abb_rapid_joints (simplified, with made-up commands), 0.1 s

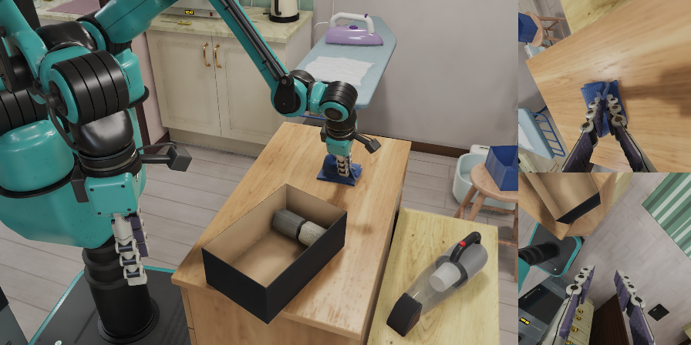R joints 36 11 123 0 90 -57, 390 -441 257, 0 1 -100, 35 -94 -1, 40. L joints -12 59 142 -24 90 0, 646 147 39, 9 39 -92, -20 -89 -40, 6. Torso joints 166. Camera 670 -848 715, -20 80 -57, 98 22 -4
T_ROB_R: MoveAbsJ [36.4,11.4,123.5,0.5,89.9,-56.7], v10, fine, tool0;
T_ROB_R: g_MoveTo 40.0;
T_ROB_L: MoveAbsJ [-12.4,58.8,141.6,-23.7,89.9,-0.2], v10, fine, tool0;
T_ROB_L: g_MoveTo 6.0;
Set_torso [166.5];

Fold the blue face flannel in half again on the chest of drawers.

T_ROB_L: MoveAbsJ [-19.2,65.2,144.1,-40.9,95.0,5.8], v800, fine, tool0;
T_ROB_L: g_MoveTo 5.0;
